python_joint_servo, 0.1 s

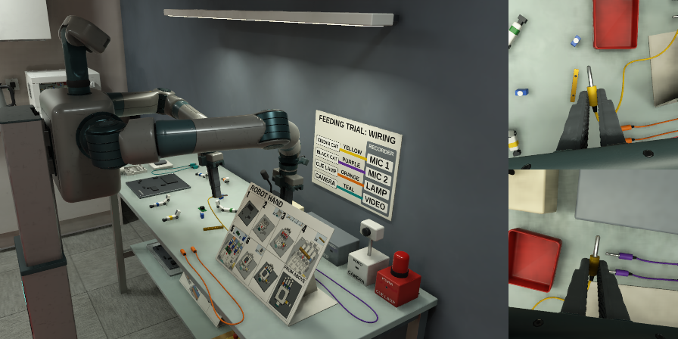R joints 95 22 -121 76 104 -65 48, 696 -161 920, -4 0 -100, 2 -100 0, 13. L joints 85 30 -98 118 77 -73 91, 521 52 962, 8 -17 -98, 2 -98 17, 13. Torso joints 788. Base. Camera -177 -1368 1638, 49 80 -34, 86 -52 1
right.servo_j([1.664, 0.381, -2.108, 1.323, 1.823, -1.134, 0.837])
right.gripper.move(0.013)
left.servo_j([1.484, 0.531, -1.707, 2.059, 1.340, -1.274, 1.582])
left.gripper.move(0.013)
torso.move(0.788)
base.move(0.000, 0.000, 0.000)

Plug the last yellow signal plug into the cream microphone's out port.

right.servo_j([1.590, 0.348, -2.124, 1.255, 1.800, -1.079, 0.821])
right.gripper.move(0.000)
left.servo_j([1.480, 0.534, -1.709, 2.063, 1.339, -1.272, 1.582])
left.gripper.move(0.000)
torso.move(0.789)
